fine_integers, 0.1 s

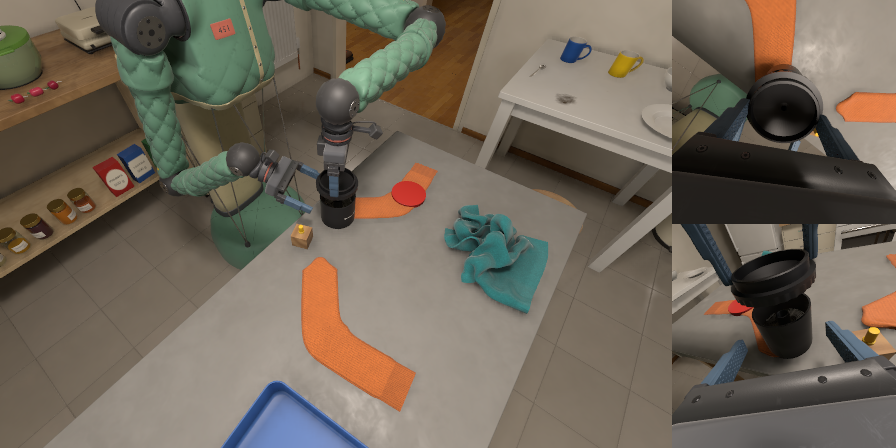R 611 -203 76, 88 34 -34, 36 -93 0, 110. L 671 -181 149, 0 0 -100, 48 -88 0, 93. Camera 1041 -668 729, -38 49 -78, 79 61 0
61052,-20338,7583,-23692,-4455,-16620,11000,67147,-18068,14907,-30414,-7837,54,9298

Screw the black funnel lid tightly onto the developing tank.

61406,-20204,7136,-23672,-4445,-16636,11000,67155,-18062,14505,-30417,-7839,68,8314
